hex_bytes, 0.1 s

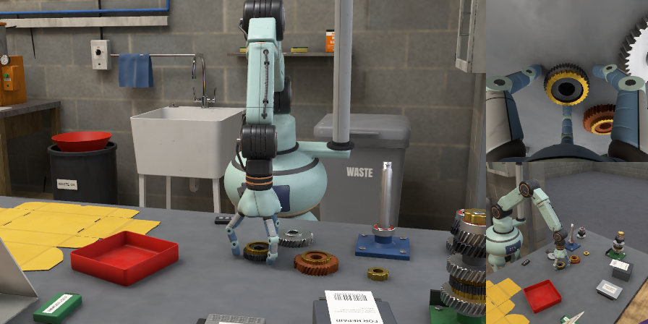R 34 470 1186, 0 100 1, 100 0 -8, 87, tips 0 -52 146, 44 26 146, -44 26 146. Base. Camera 487, 0 22 98, 100 1 0

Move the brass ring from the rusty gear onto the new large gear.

7FF80676F8008007CC63B800800800800800800800800800800800800
